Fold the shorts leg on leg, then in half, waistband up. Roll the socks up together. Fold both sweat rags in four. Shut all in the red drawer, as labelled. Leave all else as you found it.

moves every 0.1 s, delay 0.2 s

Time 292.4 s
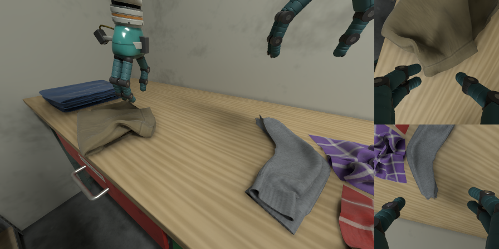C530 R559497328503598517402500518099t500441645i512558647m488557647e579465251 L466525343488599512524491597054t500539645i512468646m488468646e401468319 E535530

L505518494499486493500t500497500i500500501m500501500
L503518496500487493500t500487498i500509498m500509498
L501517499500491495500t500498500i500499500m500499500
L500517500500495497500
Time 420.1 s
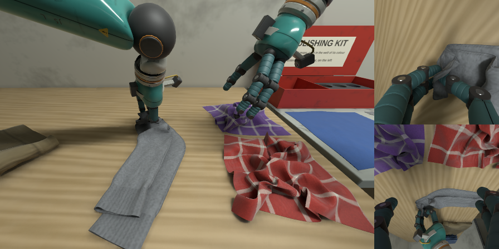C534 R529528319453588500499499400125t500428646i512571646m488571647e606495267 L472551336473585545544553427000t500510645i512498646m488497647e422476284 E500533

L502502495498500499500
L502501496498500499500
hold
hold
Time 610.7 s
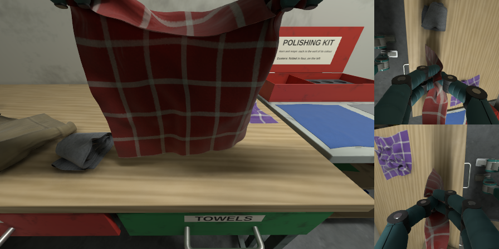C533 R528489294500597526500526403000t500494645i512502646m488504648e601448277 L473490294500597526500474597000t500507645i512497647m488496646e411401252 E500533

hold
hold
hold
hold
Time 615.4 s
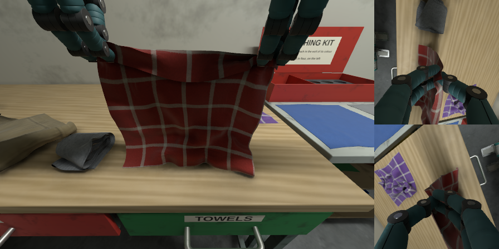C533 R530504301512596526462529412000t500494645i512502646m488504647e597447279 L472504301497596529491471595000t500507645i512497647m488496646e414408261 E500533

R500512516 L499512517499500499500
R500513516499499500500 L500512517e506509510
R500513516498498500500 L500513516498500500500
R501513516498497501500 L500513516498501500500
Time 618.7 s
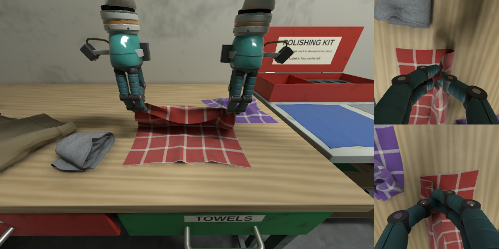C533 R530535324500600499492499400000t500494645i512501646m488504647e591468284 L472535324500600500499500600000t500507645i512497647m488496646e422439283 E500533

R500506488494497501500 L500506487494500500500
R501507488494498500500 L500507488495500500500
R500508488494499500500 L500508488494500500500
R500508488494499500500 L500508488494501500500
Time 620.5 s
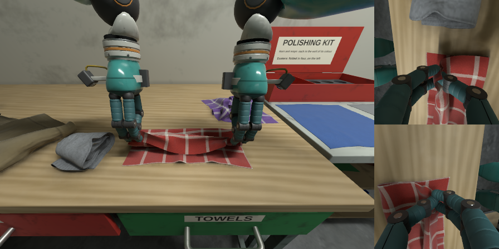C533 R530544309500597476501476403000t500494645i512500646m488504647e591475283 L472544309500597476500524597000t500507645i512497647m488496646e421447285 E500533

R501492511504501500500 L499486512504500500500
R500493511504500500500 L500487513504500500500
R500493512503500500500 L500489513503500500500
R500493512503500500500 L500490513503500500500
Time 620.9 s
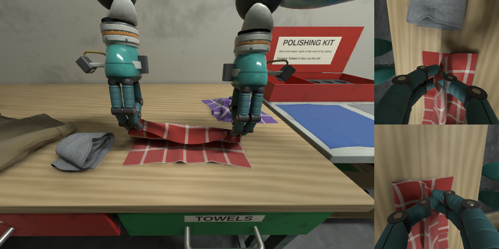C533 R530541313500598480500480402000t500494645i512500646m488504647e591472284 L472539313500598480500520598000t500507645i512497647m488496646e422443284 E500533

R500493512504500500500 L500492514504500500500
R500493513504500500500 L500493514504500500500
R500494514504500500500 L500494515504500501500
R500494515504500500500 L500495517504500501500
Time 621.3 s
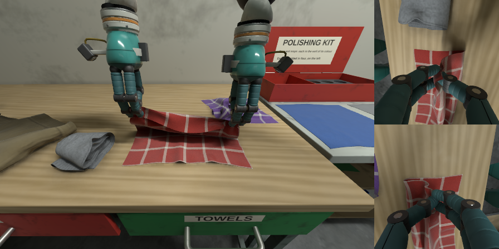C533 R530538318500599485500485401000t500494645i512500646m488504647e590471284 L472534319500599485500515599000t500507645i512497647m488496646e422441284 E500533

R500493516504500500500 L500496517504500500500
R500494516504500500500 L500496517504500500500
R500496515505500500500 L500497517504500500500
R500498514505500500500 L500499516504500500500
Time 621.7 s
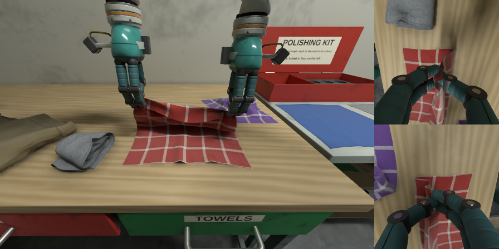C533 R530535325500600491500491400000t500494645i512500646m488504647e589469285 L472532326500600491500509600000t500507645i512497647m488496646e424441285 E500533

R500501514503500500500 L500503516504500500500
R500505514502500500500 L500508516503500500500
R500508512502500500500 L500512514502500500500
R500509509502500500500e496501501 L500513511502500500500
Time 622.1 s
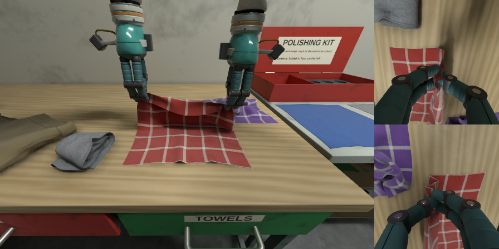C532 R530534331500600497500497400000t500494645i512500646m488504647e587469286 L472532334500600497500503600000t500507645i512497647m488496646e426442285 E500533

R500508503500500500500 L500510505500500500500
R500505498498500500500 L500508497497500500500
R500505492495500500500 L500505490496500500500
R500505487494500500500 L500504484495500500500
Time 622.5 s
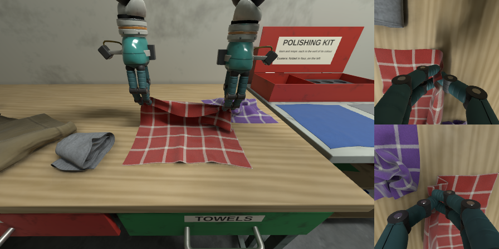C533 R530538335500600498500498400000t500494645i512500646m488504647e585470286 L472537338500600498500502600000t500507645i512497647m488496646e428447287 E500533

R500505484494500500500 L500503480494500500500
R500504483494500500500 L500504479493500500500
R500504485494500500500 L500504481493500500500
R500505486494500500500 L500505482494500500500
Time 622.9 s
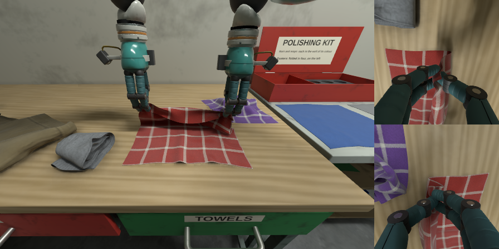C533 R530540330500600490500490400000t500494645i512500646m488504647e585472286 L472539332500600491500509600000t500507645i512497647m488496646e427448287 E500533

R500505486494500500500 L500505484494500500500
R500505486494500500500 L500506484494500500500
R500506487494500500500 L500507485494500500500
R500507487494500500500 L500507485494500500500
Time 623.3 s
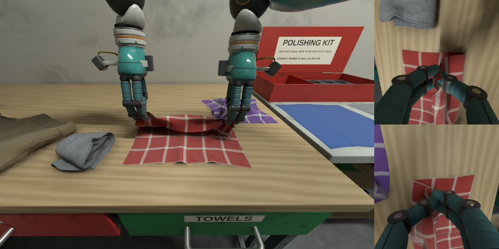C533 R530542323500598482500482402000t500494645i512500646m488504647e586474286 L472541324500598482500518598000t500507645i512497647m488496646e426449287 E500533

R500507488494500500500 L500508485494500500500
R500508489495500500500 L500509486495500500500
R500507492496500500500 L500508489496500500500
R500506494497500500500 L500506493497500500500
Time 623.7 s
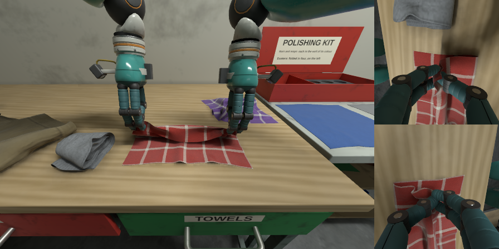C533 R530545317500596473500473404000t500494645i512500646m488504647e586476285 L472544317500596473500527596000t500507645i512497647m488496646e425451287 E500533

L500504496
hold
hold
hold
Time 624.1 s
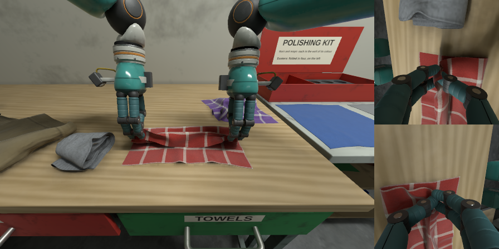C533 R530547315500595469499469405000t500494645i512500646m488504647e586478285 L472547313500595469500531595000t500507645i512497647m488496646e425453287 E500533

L499497503
R500499501501499500500 L499494505501500500500
R500497502 L500491508
R500496502501500500500 L500490510501500500500
R500497503501500500500 L500489511502500499500
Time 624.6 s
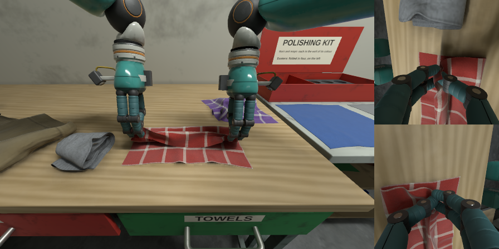C533 R530547315500595469500469405000t500494645i512500646m488504647e586478285 L472546314500595469500531595000t500507645i512497647m488496646e425453287 E500533

R500497504502500500500 L500490511
R499496504502500500500 L500491512502500500500
R500496505502500500500e500493501 L501492512502500500500
R500495506503500500500 L501492513503500500500e506494500
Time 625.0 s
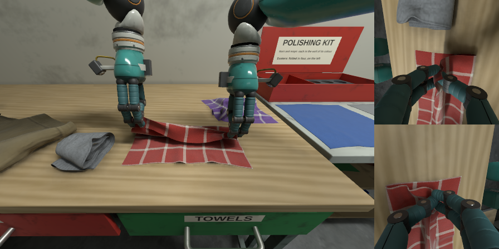C533 R530546316500596471500471404000t500494645i512500646m488504647e586477285 L472541319500596472500528596000t500507645i512497647m488496646e425451287 E500533

R500494507504500500500 L501493513504500500500
R500494508504500500500 L501493513504500500500
R500495509504500500500 L501494514504500500500
R500496509505500500500 L501495514505500500500
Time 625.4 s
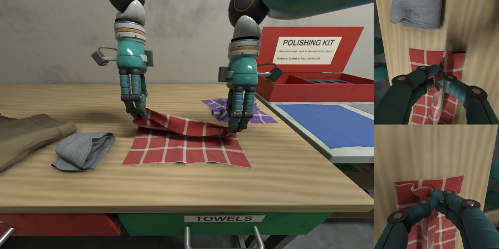C533 R530543319500597476500476403000t500494645i512500646m488504647e586474285 L472538325500597476500524597000t500507645i512497647m488496646e427449287 E500533

R500497508505500500500 L501497514505500500500
R500498507503499500500 L501501515504500500500
R500500507502499500500 L501506514503500500500
R500501506502500500500 L501509512
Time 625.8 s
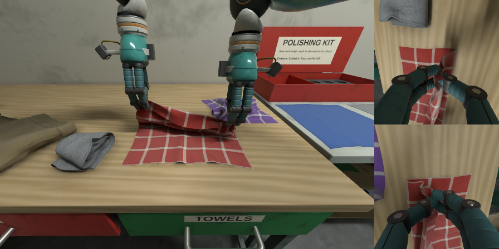C533 R530542322500598482500482402000t500494645i512500646m488504647e586473285 L472536331500598482500518598000t500507645i512497647m488496646e429449287 E500533

R500501504 L500509508501500500500
R500501501499500500500 L500509501499500500500
R500502498497500500500 L500509495497500500500
R500503495495500500500 L499509490495500500500
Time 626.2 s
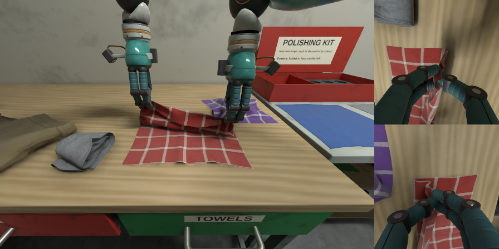C533 R530542325500599485500485401000t500494645i512500646m488504647e586473286 L473539336500599485500515599000t500507645i512497647m488496646e432453288 E500533

R500503493495500500500 L499509487495500500500
R500504493495500500500 L499509485495500500500
R500504492495500500500 L498508484495500500500
R500504492495500500500 L498508485495500500500
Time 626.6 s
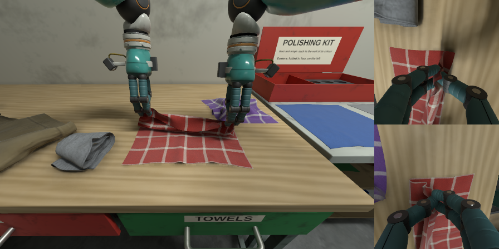C533 R530543323500598478500478402000t500494645i512500646m488504647e584475286 L473543331500598478500522598000t500507645i512497647m488496646e431456289 E500533

R500504492495500500500 L499508486495500500500
R500505492496500500500 L500508487496500500500
R500506492497500500500 L500508487496500500500
R500506491497500500500 L500508487496500500500
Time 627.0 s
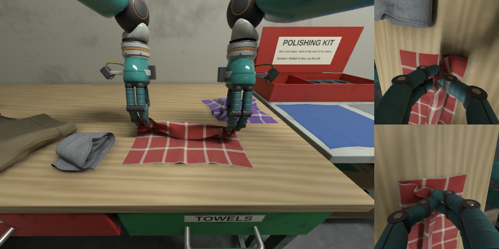C532 R530545319500596471500471404000t500494645i512500646m488504647e584477286 L472547325500596471500529596000t500507645i512497647m488496646e430458289 E500533

R500506491497500500500 L500508487497500500500
R500507491497500500500 L500508487498500500500
R501509491 L499507488
R500509492 L499506490
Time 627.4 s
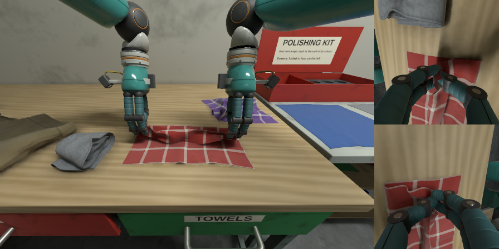C533 R530547316500595467501467405000t500494645i512500646m488504647e584478286 L472550320501594467500533594000t500507645i512497647m488496646e429459289 E500533

R500506495 L500504493
R500503498 L500502496
hold
hold
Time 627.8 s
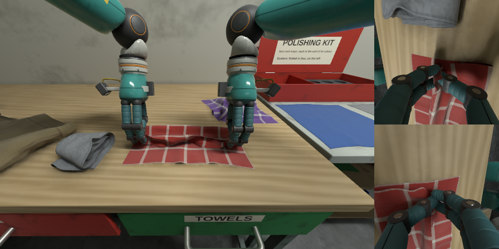C532 R530550312500594466500466406000t500494645i512500646m488503647e585480285 L472552315500594466500534594000t500507645i512497647m488496646e427459288 E500533

hold
R500499501 L500499501499500500500
R501498503499500500500 L500497503
R501496505498500500500 L500495505498500500500
R500494506498500500500 L500493506
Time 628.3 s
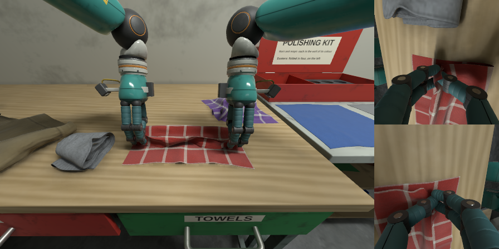C532 R530551312500594466500466406000t500494645i512500646m488503647e585480285 L472552315501594466500534594000t500507645i512497647m488496646e427459288 E500533

R500494506498500500500 L500493506498500500500
R500494505498500500500 L500492507497500500500
R500495505498500500500 L500493506497501500500
R501495506497500500500 L500494506498501501500
